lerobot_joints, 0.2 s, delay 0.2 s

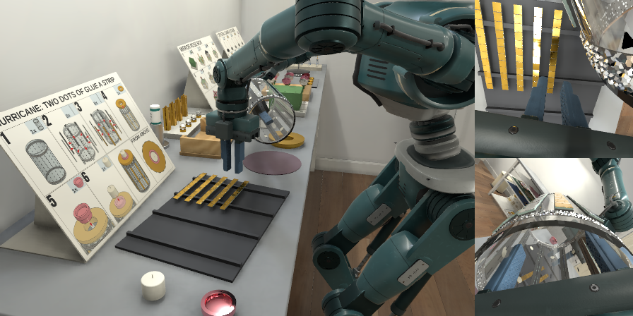R joints 71 49 -94 101 -5 51 9, 389 -22 187, -25 97 -1, 44 13 89, 82. L joints 110 33 -124 103 -77 67 125, 450 159 96, -1 3 -100, -89 46 2, 19. Torso joints 369. Base. Camera 397 949 459, 5 -92 -40, -100 -5 0
{"right_j1.pos": 71.4, "right_j2.pos": 48.5, "right_j3.pos": -93.9, "right_j4.pos": 100.8, "right_j5.pos": -4.6, "right_j6.pos": 51.0, "right_j7.pos": 8.6, "right_grip.pos": 75, "left_j1.pos": 110.5, "left_j2.pos": 33.4, "left_j3.pos": -124.1, "left_j4.pos": 103.2, "left_j5.pos": -77.4, "left_j6.pos": 66.6, "left_j7.pos": 124.6, "left_grip.pos": 18, "t1.pos": 369.1, "forward.pos": 0.0, "left.pos": 0.0, "turn_left.pos": 0.0}

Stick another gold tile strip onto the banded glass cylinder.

{"right_j1.pos": 71.0, "right_j2.pos": 48.5, "right_j3.pos": -93.4, "right_j4.pos": 100.8, "right_j5.pos": -4.0, "right_j6.pos": 51.4, "right_j7.pos": 8.2, "right_grip.pos": 100, "left_j1.pos": 108.7, "left_j2.pos": 34.0, "left_j3.pos": -127.4, "left_j4.pos": 103.7, "left_j5.pos": -79.8, "left_j6.pos": 61.7, "left_j7.pos": 130.9, "left_grip.pos": 18, "t1.pos": 368.4, "forward.pos": 0.0, "left.pos": 0.1, "turn_left.pos": 0.0}
